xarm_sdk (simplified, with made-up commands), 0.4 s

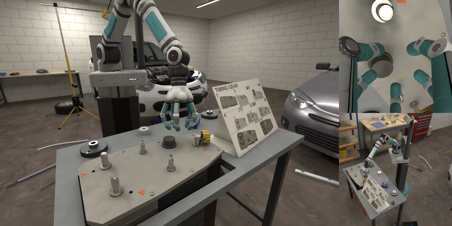R 589 320 138, 26 -3 -96, 51 -84 17, 62, tips 0 -39 146, 37 -12 147, 22 31 147, -23 32 147, -38 -12 147. Base. Camera 1139 197 385, -93 14 -33, 16 99 -2
arm.set_servo_cartesian([589.0, 319.5, 138.2, 170.1, -11.9, 33.5])
arm.set_gripper_position(334)
arm.move_thumb(0.0, -39.2, 146.3)
arm.move_index(37.4, -12.1, 146.9)
arm.move_middle(22.5, 31.5, 146.8)
arm.move_ring(-23.0, 31.8, 146.8)
arm.move_little(-37.6, -11.9, 147.0)
base.move(0.0, 0.0, 0.0)

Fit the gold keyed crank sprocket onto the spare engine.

arm.set_servo_cartesian([579.6, 324.3, 133.8, 156.9, -5.7, 69.4])
arm.set_gripper_position(335)
arm.move_thumb(0.0, -40.0, 146.7)
arm.move_index(37.5, -12.0, 147.0)
arm.move_middle(22.9, 31.3, 146.7)
arm.move_ring(-23.8, 31.9, 147.1)
arm.move_little(-37.3, -11.7, 147.2)
base.move(0.0, 0.1, 0.0)
